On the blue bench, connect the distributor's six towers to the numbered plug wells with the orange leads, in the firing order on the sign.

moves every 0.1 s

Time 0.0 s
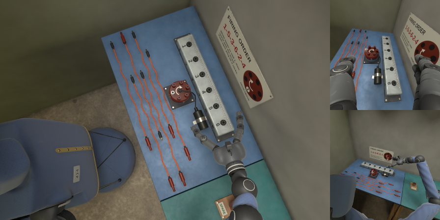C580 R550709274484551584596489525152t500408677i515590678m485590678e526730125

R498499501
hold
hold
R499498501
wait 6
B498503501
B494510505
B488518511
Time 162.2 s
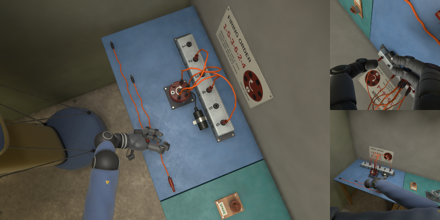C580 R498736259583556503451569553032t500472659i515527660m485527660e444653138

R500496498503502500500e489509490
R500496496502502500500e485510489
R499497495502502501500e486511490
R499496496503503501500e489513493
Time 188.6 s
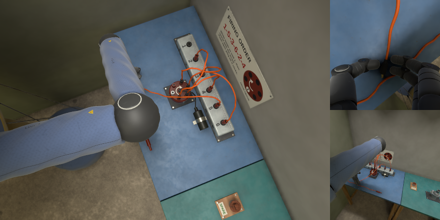C580 R459778335519597488461497408022t500477659i515521660m485522660e479626269

R500502501t500503500i500495500m500495501
Rt500503500i500495500m500496501
Rt500503500i500495500m500496501
Rt500503500i500495500m500496502
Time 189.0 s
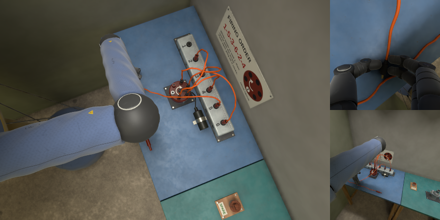C580 R459778335519598489461497408013t500481659i515516660m485517659e479627269

Rt500501500i500495500m500497502
Rt500498500i500494500m500502502
Rt500500499i500499499m500501501
Rt500509495i500493495m500495498
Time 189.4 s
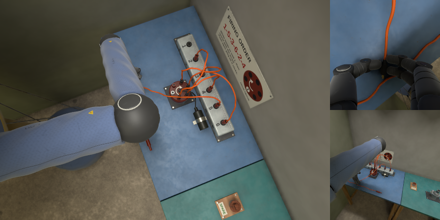C580 R459778335519598489461497408011t500480659i515512661m485516659e479627269

Rt500518490i500488492m500488495
Rt500522486i500483489m500484492
Rt500520488i500483490
Rm500484493
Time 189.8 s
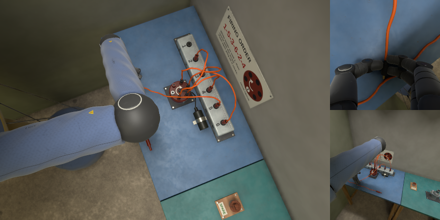C580 R459778335519598489461497408006t500485657i515512660m485515658e479627269

hold
hold
hold
hold
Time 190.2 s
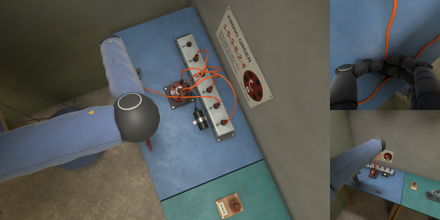C580 R459778335519597489461497408006t500485657i515512660m485515658e478627269

R499498500
R499495500
R498491500
R498488500t500519488i500482490m500483491
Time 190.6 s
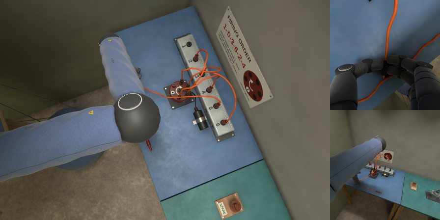C580 R459776335519597489461497408006t500485657i515512660m485515659e479626269

R499486500
R499486500
R499491500499500500500
R499496500
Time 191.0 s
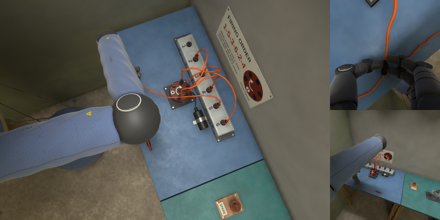C580 R459772335519597488461497408006t500485657i515512660m485515659e479622268

hold
hold
R499492500
R499484500
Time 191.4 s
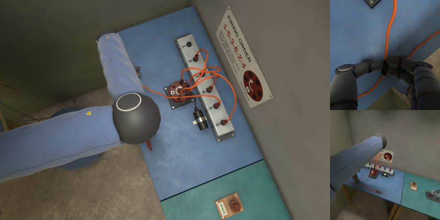C580 R459770335519597488461496408006t500485657i515512660m485515659e479621268

R500478500500496499500e501484495
R501475499500491498500e500480497
R501476499500487497500e500478495
R501479499500484497500
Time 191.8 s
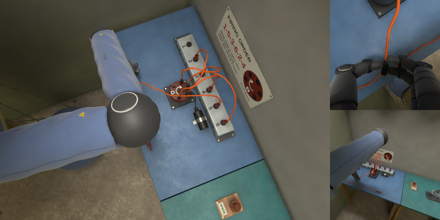C580 R460760334524597492475498403006t500485657i515512660m485515659e479612266

R502479498501483498500
R503478498503483498500
R504476497504483498500
R504474497506483498500
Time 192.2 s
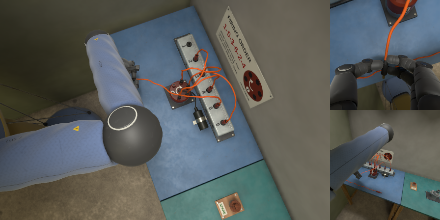C580 R462750333528596503502503400006t500485657i515512660m485515659e480604257

R507470496508484499500
R509468495509485499500e504484439
R515464493512487497500e501487429
R521462492514491495500e498493421
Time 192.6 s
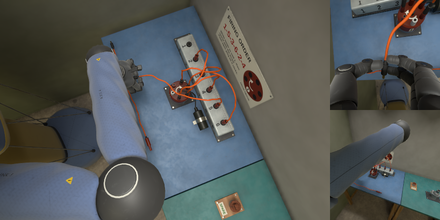C580 R468735331529593524523518404006t500485657i515512660m485515659e481596232

R527469489513496492500e496501427
R532477489512500489500e495510438
R531489492510503486500e498529451
R529498494507505484500e500535468
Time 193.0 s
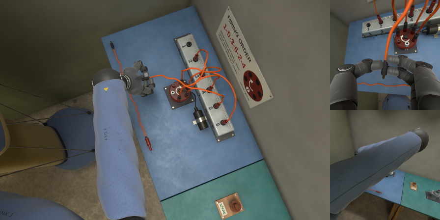C580 R482727327544581538527528408006t500485657i515512660m485515659e480600207

R525503496505506483500
R520505498504506483500
R516505500502506482500e504531507
R514506500501506482500e504538508
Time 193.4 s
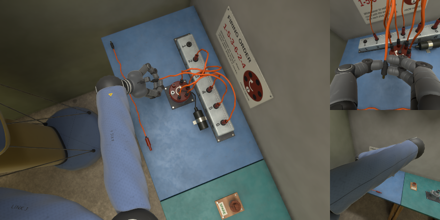C580 R493729326566565537526525407006t500485657i515512660m485515659e481611207

R512506500501506482500e504533514
R511506501500505481500e504527521
R510506502499505481500e503528526
R509506502499505482500e502530526
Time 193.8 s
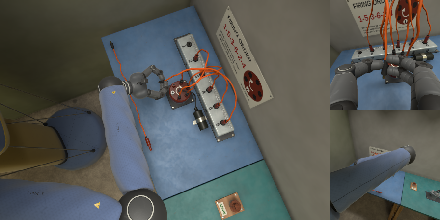C580 R499731326584546531525518405006t500485657i515512660m485515659e483626214

R508505504498504482500e501530527
R507505504498504481500e500529528
R507505504498504481500
R507506503497504481500
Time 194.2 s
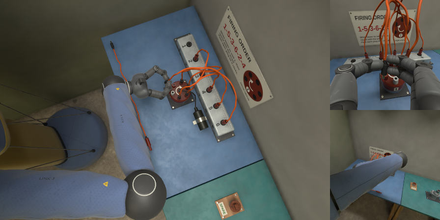C580 R504734326594522524523507403006t500485657i515512660m485515659e483640223

R506506504497503482500
R507507503497503483500
R510509503497503484500
R512512503497502487500
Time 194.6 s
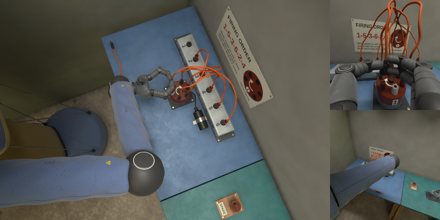C580 R509737327598500520520497402006t500485657i515512660m485515659e481649235

R511510503498501492500
R508508502
R503504501
hold
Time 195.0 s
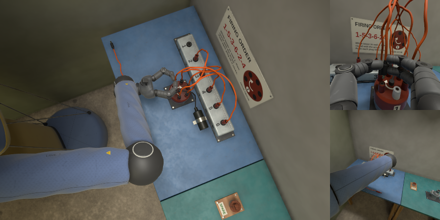C580 R513740328598495519519495402006t500485657i515512660m485515659e481651241

hold
R495502501
R493506501
R495506501
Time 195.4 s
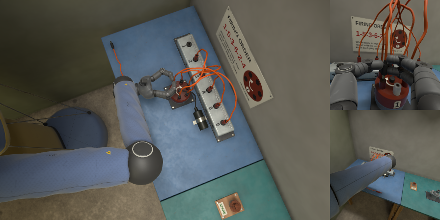C580 R511742328598495519519495402006t500485657i515512660m485515659e480653242

R498504500
R501504501
R503505501
R501505501
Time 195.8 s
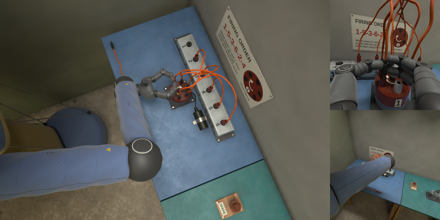C580 R512745328598495519519495402006t500485657i515512660m485515659e480654243

R498504500
hold
R498501500
hold
